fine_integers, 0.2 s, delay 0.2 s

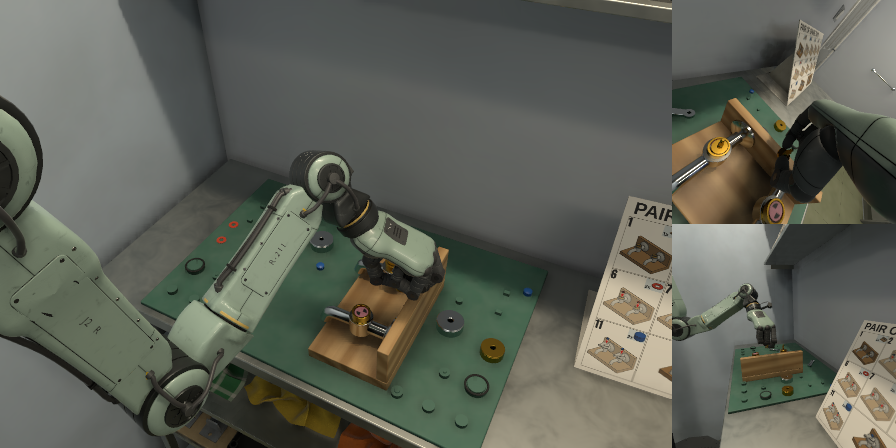R 550 -111 134, 1 -1 -100, 44 -90 1, 7, tips 23 37 129, 24 72 131, 8 53 76, -13 51 68. Base. Camera 7 -443 841, 56 49 -66, 64 -77 -3
54980,-11130,13415,30500,7132,59,706,2264,3655,12887,2423,7224,13079,823,5318,7647,-1334,5080,6772,0,0,0

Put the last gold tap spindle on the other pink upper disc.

50052,-7459,11547,30637,7034,-8,0,2334,4275,12638,2502,6717,12865,824,5321,7638,-1332,5084,6764,16,1,1
